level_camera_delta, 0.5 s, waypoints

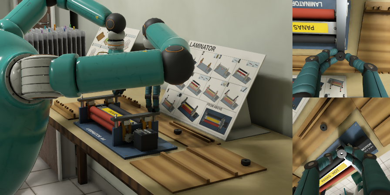R 26 391 1466, 0 100 0, -19 0 -98, 18, tips 0 -19 146, 12 16 147, -12 17 147. L -107 394 1700, -1 100 0, -47 -1 88, 16, tips 0 17 146, 12 -17 147, -12 -16 146. Base. Camera 1308, 0 24 97, 100 0 0

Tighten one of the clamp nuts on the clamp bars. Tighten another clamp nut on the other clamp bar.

R501500499500613500482t500515494i500491496m500488495 L502500501499611500484t500482491i500515493m500514495 B500500500
